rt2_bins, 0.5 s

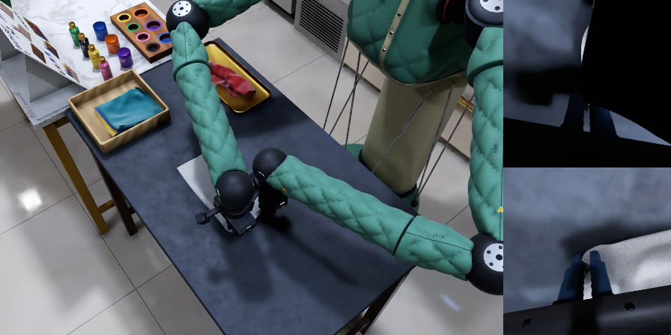R 730 186 13, 1 -8 -100, 14 -99 8, 10. L 624 172 13, 1 -8 -100, 13 -99 8, 9. Base. Camera 992 712 1104, -30 -50 -81, -86 51 0

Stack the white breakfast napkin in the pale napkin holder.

0 128 126 128 125 127 128 255 128 126 129 122 127 128 245 128 128 128
